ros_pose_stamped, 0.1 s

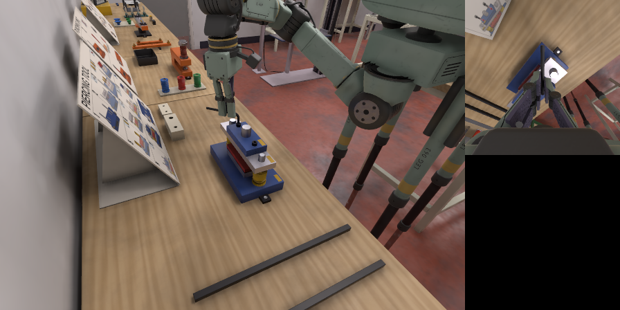R 639 -107 163, -6 8 -100, -76 -65 0, 5. Base. Camera 870 406 477, -33 -69 -64, -91 41 3
pose: {position: {x: 0.6387, y: -0.1067, z: 0.1626}, orientation: {x: -0.907, y: 0.419, z: 0.044, w: 0.022}}
gripper: {position: 0.0048}
base: {forward: 0.0000, left: 0.0000, turn_left: 0.000}

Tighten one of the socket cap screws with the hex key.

pose: {position: {x: 0.6370, y: -0.1077, z: 0.1626}, orientation: {x: -0.888, y: 0.459, z: 0.035, w: 0.013}}
gripper: {position: 0.0004}
base: {forward: 0.0001, left: 0.0001, turn_left: 0.000}
